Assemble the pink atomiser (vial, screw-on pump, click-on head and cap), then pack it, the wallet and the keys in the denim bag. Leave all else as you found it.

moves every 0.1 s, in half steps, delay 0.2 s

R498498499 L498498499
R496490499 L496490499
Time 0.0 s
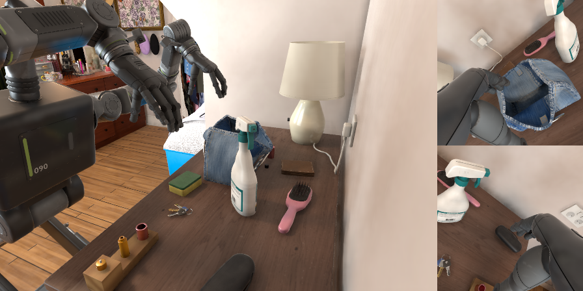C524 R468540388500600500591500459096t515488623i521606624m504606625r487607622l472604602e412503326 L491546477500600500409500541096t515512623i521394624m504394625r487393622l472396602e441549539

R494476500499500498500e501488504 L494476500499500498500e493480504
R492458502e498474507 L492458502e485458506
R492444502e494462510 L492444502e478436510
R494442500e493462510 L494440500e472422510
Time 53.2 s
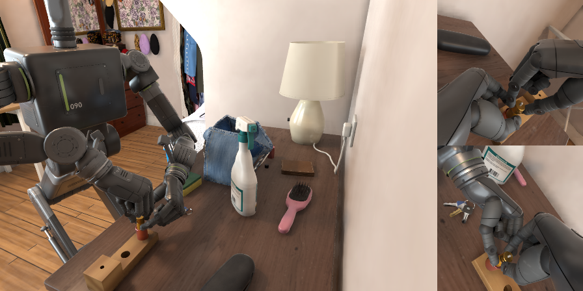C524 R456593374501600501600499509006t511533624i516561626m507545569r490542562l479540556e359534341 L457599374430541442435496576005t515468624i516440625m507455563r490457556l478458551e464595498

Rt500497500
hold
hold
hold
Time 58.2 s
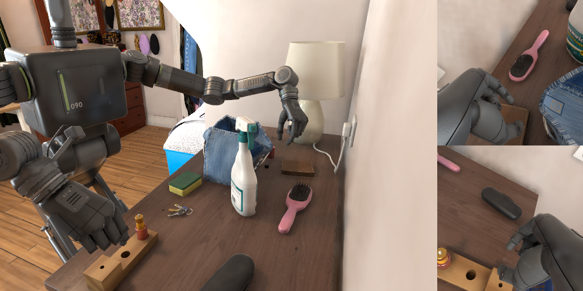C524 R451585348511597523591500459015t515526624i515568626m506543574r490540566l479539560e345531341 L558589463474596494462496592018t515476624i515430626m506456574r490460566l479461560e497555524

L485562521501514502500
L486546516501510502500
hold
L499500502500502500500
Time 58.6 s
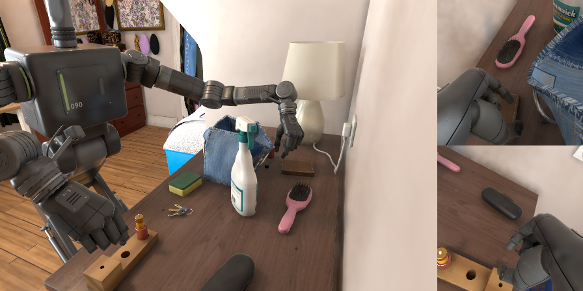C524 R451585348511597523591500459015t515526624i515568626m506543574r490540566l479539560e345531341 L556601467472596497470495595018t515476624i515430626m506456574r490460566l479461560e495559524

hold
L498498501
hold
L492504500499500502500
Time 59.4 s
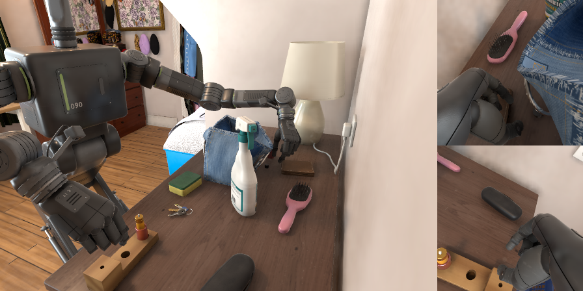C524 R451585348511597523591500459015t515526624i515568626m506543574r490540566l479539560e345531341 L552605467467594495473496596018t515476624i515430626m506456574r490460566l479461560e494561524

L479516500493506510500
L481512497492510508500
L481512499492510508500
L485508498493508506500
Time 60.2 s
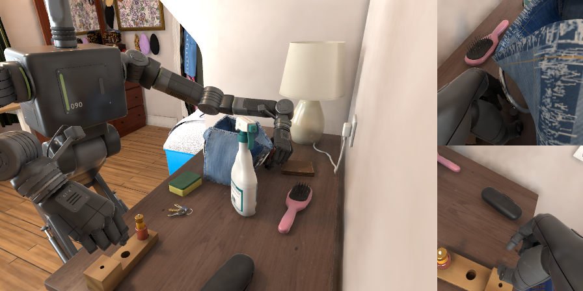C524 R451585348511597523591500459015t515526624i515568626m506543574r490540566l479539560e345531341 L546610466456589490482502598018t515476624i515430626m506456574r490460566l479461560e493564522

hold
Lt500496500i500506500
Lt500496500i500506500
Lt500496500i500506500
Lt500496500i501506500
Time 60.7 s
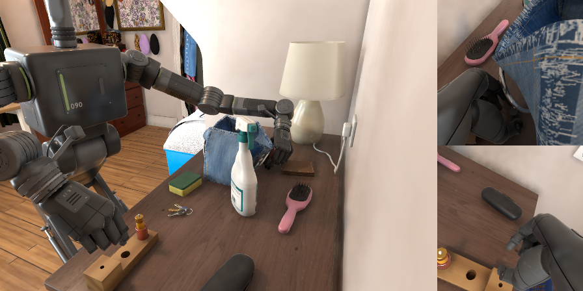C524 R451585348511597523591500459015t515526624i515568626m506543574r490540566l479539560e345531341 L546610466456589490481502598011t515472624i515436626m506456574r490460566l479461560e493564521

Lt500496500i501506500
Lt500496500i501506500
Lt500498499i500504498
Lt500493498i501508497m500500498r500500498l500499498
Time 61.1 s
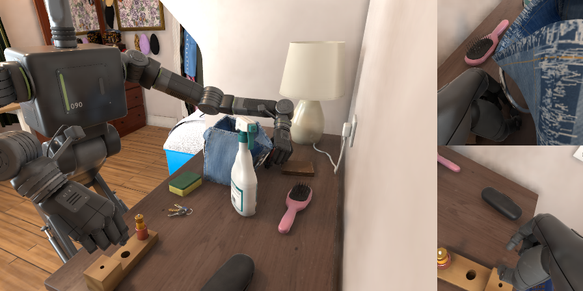C524 R451585348511597523591500459015t515526624i515568626m506543574r490540566l479539560e345531341 L546610466456590490481502598005t515469624i516442626m506456574r490460566l479461560e493563521

Lt501487496i502512495m500500497r500500497l501500497
Ll501500497
Lt501486496i502512496m500500497r500500497l501499497
Lm500500497r500500497l501500497
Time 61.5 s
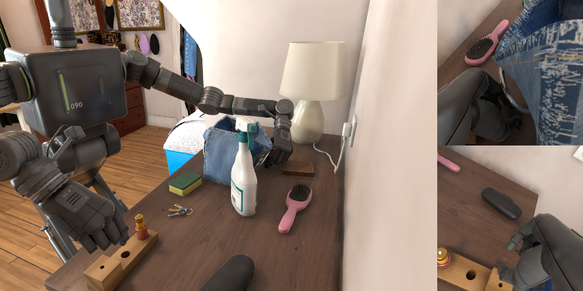C524 R451585348511597523591500459015t515526624i515568626m506543574r490540566l479539560e345531341 L546610466456590490481502598003t515468624i516443625m506456572r490460564l479461557e493564522

Lm500500497l500500498
Li502513495m500500497r500500497l500500498
hold
Lm500500497r500499497l500499498
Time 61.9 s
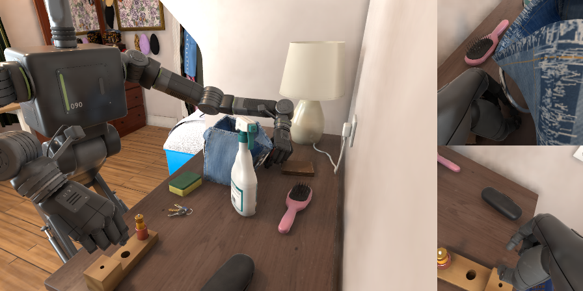C524 R451585348511597523591500459015t515526624i515568626m506543574r490540566l479539560e345531341 L546610466456590490481502598003t515468624i516443626m506456569r490460560l479461554e493564522

hold
Lt502487496m500500497r500499498l500499498
hold
Lm500500497r499499499l500499499
hold
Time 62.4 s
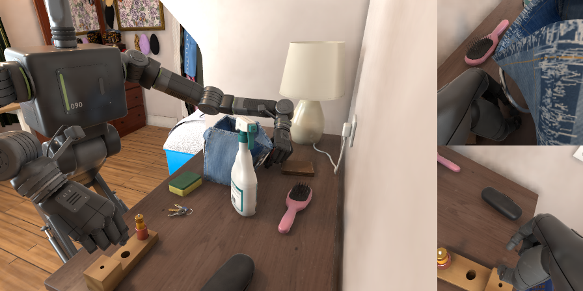C524 R451585348511597523591500459015t515526624i515568626m506543574r490540566l479539560e345531341 L546610466456590490481502598003t515468624i516444625m506456565r490459557l479459552e493564522

L498498499
L500496500502498499500i502512496m500499499r500499499
L513488501507492496500
L527474501513488488500
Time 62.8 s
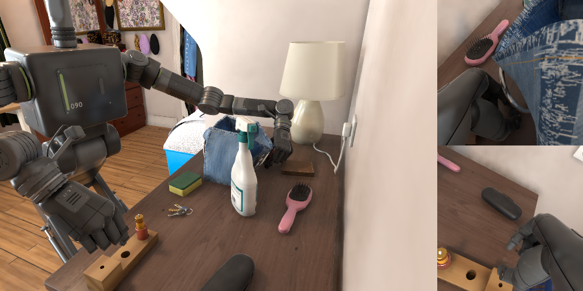C524 R451585348511597523591500459015t515526624i515568626m506543574r490540566l479539560e345531341 L546610466457590491480500598004t515468624i516443626m506455563r490458556l478459551e493564521

L539452485516494483500
L545432469519500480500
L540414458523504477500
L528406459521508478500
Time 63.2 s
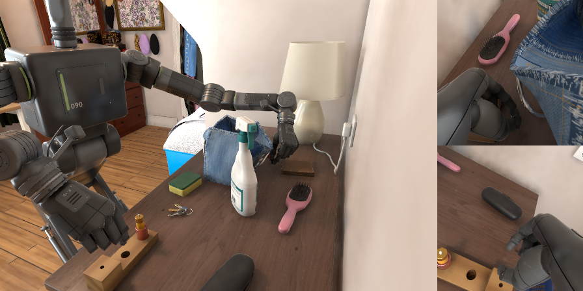C524 R451585348511597523591500459015t515526624i515568626m506543574r490540566l479539560e345531341 L555600463468595501476491597004t515467624i516443626m506455562r490458556l478459551e497557518

L501400465512510484500
L474400474504510493500e508468506
L454404484499510496500
L443406489498510499500
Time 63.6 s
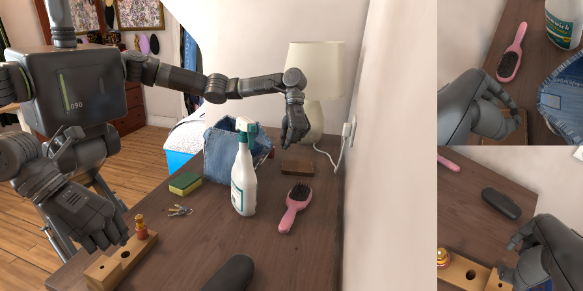C524 R451585348511597524591500459015t515526624i515568626m506543574r490540566l479539560e345531341 L556582456478597511481485597004t515467624i516443626m506455562r490458556l478459551e500548514

L437410490496508501500
L435410489497508503500
L432414486497510503500
L428420481497512503500
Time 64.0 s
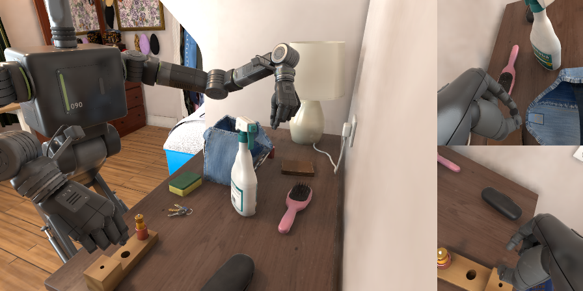C524 R451585348511597523591500459015t515526624i515568626m506543574r490540566l479539560e345531341 L544563454480597510487487598004t515467624i516443626m506455562r490458556l478459551e501545518

L424430471497516505500e506478492
L418442465498520509500e507470490
L412460454501528512500e506470478
L410474446502532514500e505472467
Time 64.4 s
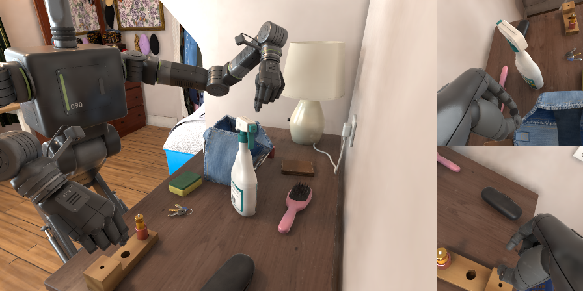C524 R451585348511597524591500459015t515526624i515568626m506543574r490540566l479539560e345531341 L526547447477597511501489599004t515467624i516443626m506455562r490458556l478459551e502541518

L409484440502534514500e505480457
L411490440502532514500e502490448
L408496438502532514500e499488444
L412500437501532512500e495492439
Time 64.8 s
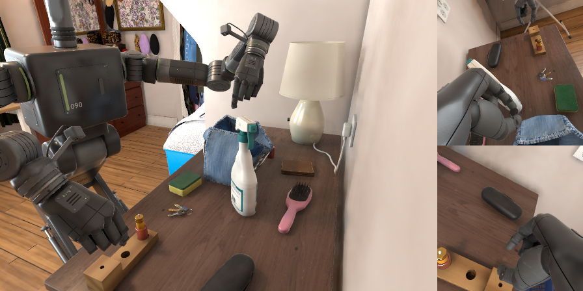C524 R451585348511597524591500459015t515526624i515568626m506543574r490540566l479539560e345531341 L507545434472594520526488596004t515467624i516443626m506455562r490458556l478459551e503537509

L415510434501528512500e491504432
L422524430501522510500
L431534430498512509500
L437544430496506507500
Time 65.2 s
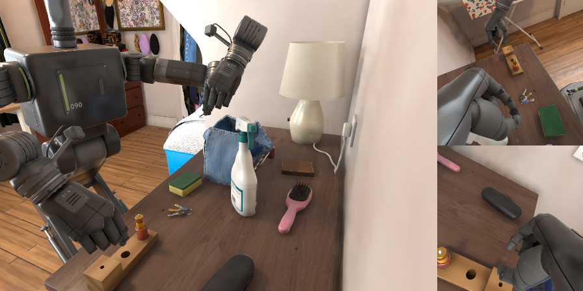C524 R451585348511597524591500459015t515526624i515568626m506543574r490540566l479539560e345531341 L491547421470592526543489589004t515467624i516443626m506455562r490458556l478459551e501537495

L443550431495504505500
L445554430495504504500
L447556428495504504500
L447556428495504505500
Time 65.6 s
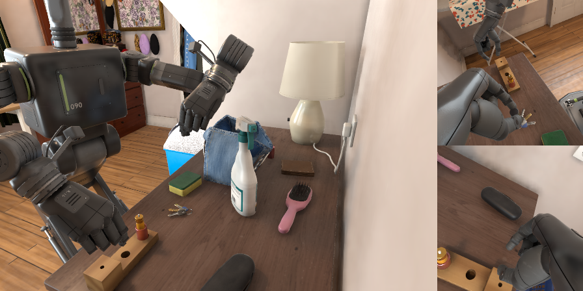C524 R451585348511597524591500459015t515526624i515568626m506543574r490540566l479539560e345531341 L479558406467591525548493588004t515467624i516443626m506455562r490458556l478459551e497543483

L447556428495504505500
L449556429497504503500e464516444
L450556431495504504500e461512442
L450556431495502505500
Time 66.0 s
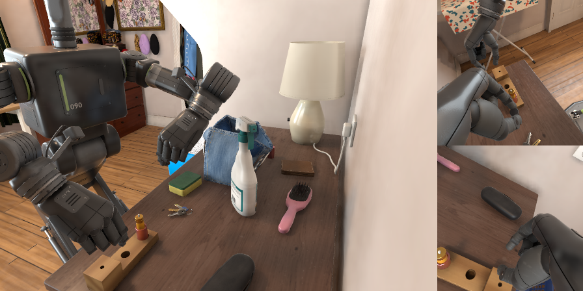C524 R451585348511597524591500459015t515526624i515568626m506543574r490540566l479539560e345531341 L468570390464590525551497586004t515467624i516443626m506455562r490458556l478459551e489548471

L450556433495502505500
L455554442497504503500e454504446
L472546466496502501500e475496470
L490534488e493496490
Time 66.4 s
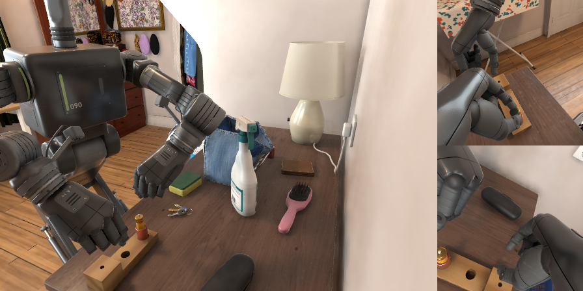C524 R451585348511597524591500459015t515526624i515568626m506543574r490540566l479539560e345531341 L457582375462589524553500585004t515467624i516443626m506455562r490458556l478459551e479551458

L500518500
hold
hold
hold
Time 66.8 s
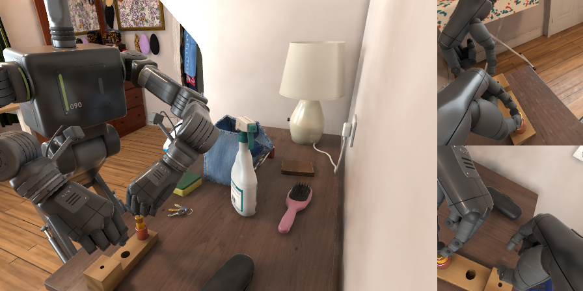C524 R451585348511597524591500459015t515526624i515568626m506543574r490540566l479539560e345531341 L456587373461589523553502585004t515467624i516443626m506455562r490458556l478459551e478550457

hold
hold
L502498506
hold
hold
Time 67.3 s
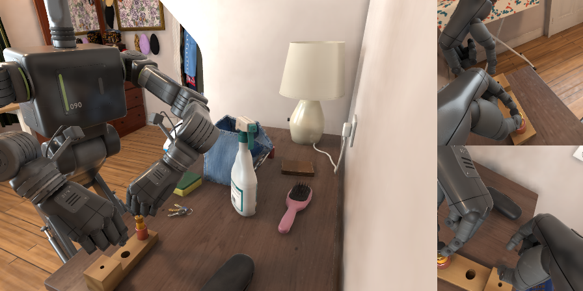C524 R451585348511597524591500459015t515526624i515568626m506543574r490540566l479539560e345531341 L456588373462590522553502585004t515467624i516443626m506455562r490458556l478459551e479550458

L499496502
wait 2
L497498503t501487496i503514495
L495500504
L495502504e502492499
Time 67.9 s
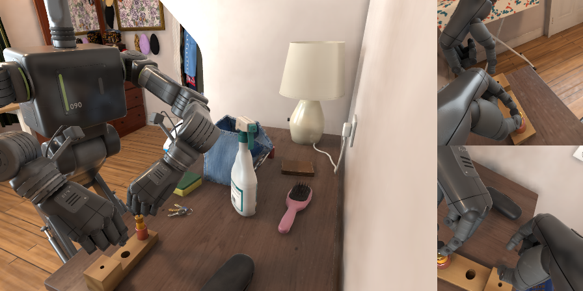C524 R451585348511597524591500459015t515526624i515568626m506543574r490540566l479539560e345531341 L456587373461590522553502585004t515467624i516443626m506455562r490458556l478459551e479551458

L497504503e504490499
L499504502e501494498
L499506502
L501506502
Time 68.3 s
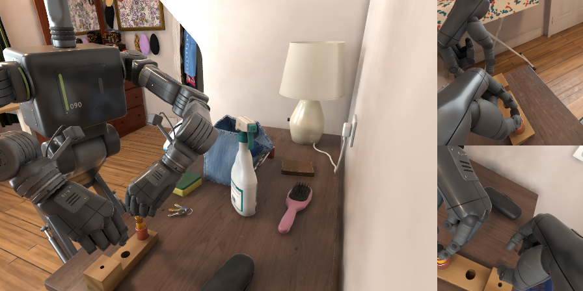C524 R451585348511597524591500459015t515526624i515568626m506543574r490540566l479539560e345531341 L455589373461589523553502585003t515467624i518443626m506455562r490458556l478459551e479550458

L499508504
L499510504e501496498
L501512504e502492499
L501512504e501496498
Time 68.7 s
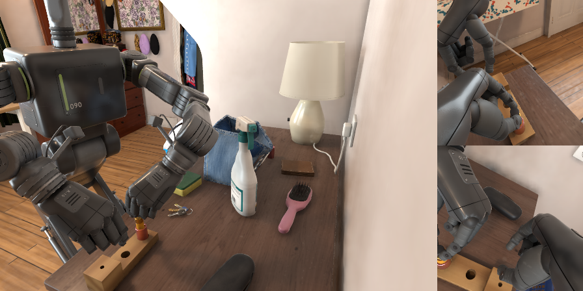C524 R451585348511597524591500459015t515526624i515568626m506543574r490540566l479539560e345531341 L455589373461589522553502585003t516467624i518443626m506455562r490458556l478459551e480549458

L501516504
hold
L499512504
hold
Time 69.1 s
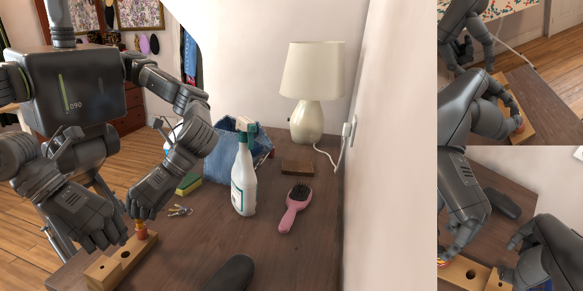C524 R451585348511597524591500459015t515526624i515568626m506543574r490540566l479539560e345531341 L455591373461589522553502585003t517467624i518443626m506455562r490458556l478459551e480548458

hold
Lt501487496i501513495
L499502504t500494499i500506498
L499498504t500501500i500499500
hold
Lt500501500i500498500
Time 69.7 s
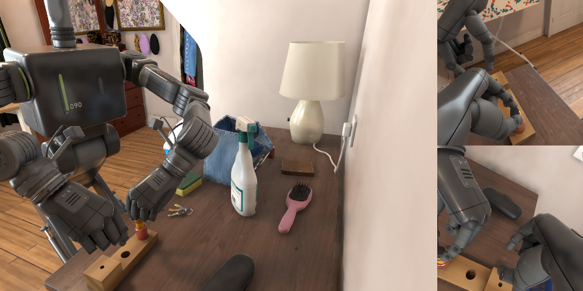C524 R451585348511597524591500459015t515526624i515568626m506543574r490540566l479539560e345531341 L455590373461589522553502585004t517468624i517443626m506455562r490458556l478459551e480548458

Lt500502500i500498500
L499498504t500503500i500497500
Lt499507500i499492500m500501505r500502503l500501503
Lt499505500i498493500m500502507r500502506
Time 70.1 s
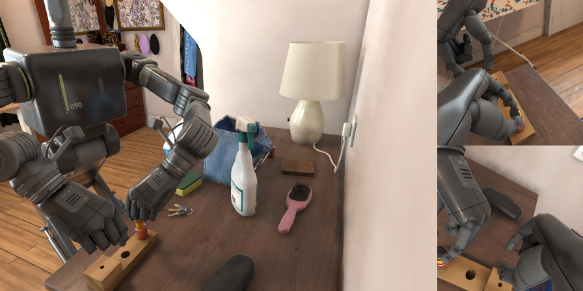C524 R451585348511597524591500459015t515526624i515568626m506543574r490540566l479539560e345531341 L455591373462590523553502585008t516471624i518440626m506455562r490458556l478459551e480549458

Lt499502500m500501508r500502506l501503504
Lt499498500m500501507r500500503l501501504
Li499500499m500500505r500500502l501501504
L501494502m500500502r500500502
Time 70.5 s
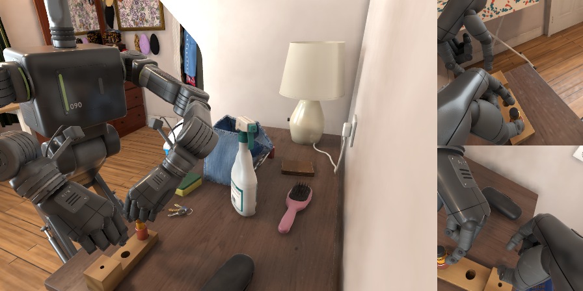C524 R451585348511597524591500459015t515526624i515568626m506543574r490540566l479539560e345531341 L455591373462590523553502585015t516475624i516433626m506456570r490460562l479461555e480549458

L501478502m500500501r500500502
L499460502m500500501r500500502l500500502
L499452504r500500502
L503452510499498498500t500503500i500497500
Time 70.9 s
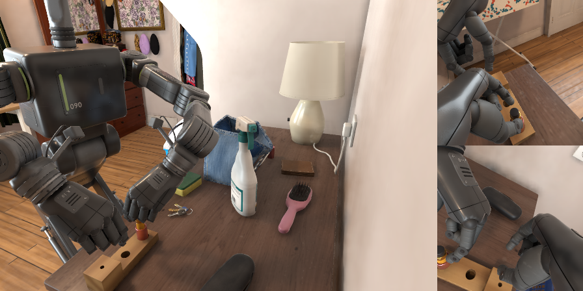C524 R451585348511597524591500459015t515526624i515568626m506543574r490540566l479539560e345531341 L455587373461589523553502585013t515473624i515433625m506457574r490460564l479461559e481547458

L518456536500488492500t500509500i500491500
L533456568500478485500t500514500i500486500e569476585
L543458588501472483500t500517500i500483500e573472604
L545456593501472481500t500518500i500483500
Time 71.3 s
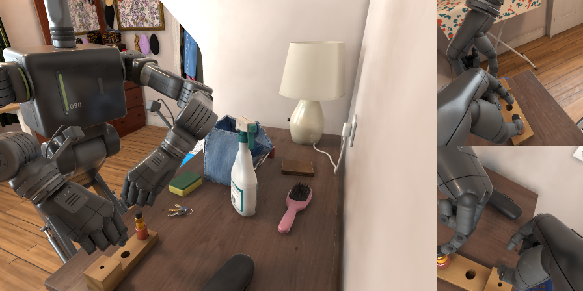C524 R451585348511597524591500459015t515526624i515568626m506543574r490540566l479539560e345531341 L459578380465592519546499589025t515481625i515425625m506457574r490460566l479461560e489543468

L544456592501472481500t500519500i500482500
L543456588501472481500t500517499i500486500
L544456590501470481500t500515498i500487498
L544456590501470481500i500492498
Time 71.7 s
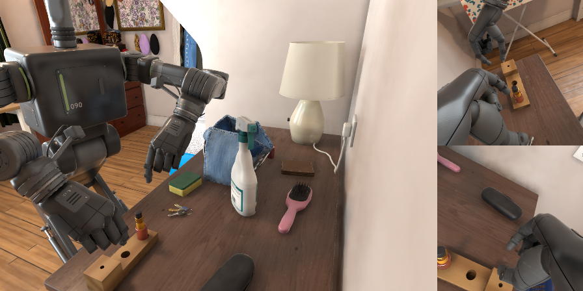C524 R451585348511597524591500459015t515526624i515568626m506543574r490540566l479539560e345531341 L469569399475596513525493596059t515503625i515403625m506457574r490460566l479461560e500536491

L544458590501472481500e514458594
L546458589501472481500
L549460588503470481500
L551466586503472481500
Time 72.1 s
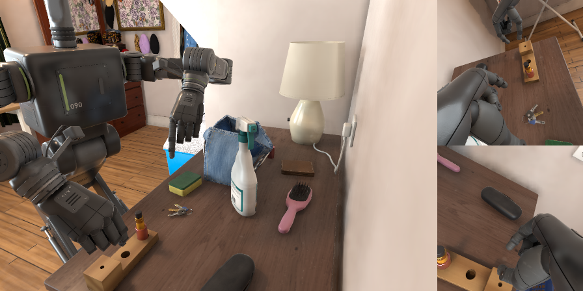C524 R451585348511597524591500459015t515526624i515568626m506543574r490540566l479539560e345531341 L477561415485598509505491599072t515512623i515395624m506457574r490460566l479461560e503528512

L558474581500476484500
L566482579499480490500
L573490575498486494500
L576498572497490497500e476500579
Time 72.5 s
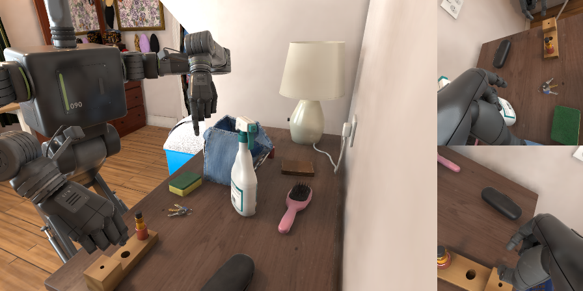C524 R451585348511597524591500459015t515526624i515568626m506543574r490540566l479539560e345531341 L490555432496600507484492598072t515512623i515395623m506457574r490460566l479461560e501525530

L579504569497490497500
L583504568497490497500
L583506566497490497500
L583506566495490495500
